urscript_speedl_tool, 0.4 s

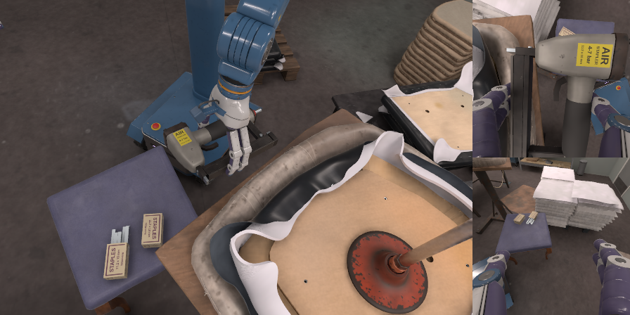R -704 533 745, 26 63 -73, -90 -11 -42, 126, tips 0 -75 146, 12 74 147, -12 74 147. L -6 515 361, -16 98 -15, -58 3 82, 106, tips 0 63 146, 12 -60 147, -12 -60 147. Camera 1479, 5 84 55, 100 -6 0

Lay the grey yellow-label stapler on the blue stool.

speedl(in_tool([0.000, 0.000, 0.000, 0.00, 0.00, 0.00]), a=5) # right
rq_move(0) # right
set_thumb([0.000, 0.000, 0.000]) # right
set_index([0.000, 0.000, 0.000]) # right
set_middle([0.000, 0.000, 0.000]) # right
speedl(in_tool([0.135, 0.178, 0.070, -0.03, 0.00, 0.00]), a=5) # left
rq_move(70) # left
set_thumb([0.000, 0.000, 0.000]) # left
set_index([0.000, 0.000, 0.000]) # left
set_middle([0.000, 0.000, 0.000]) # left
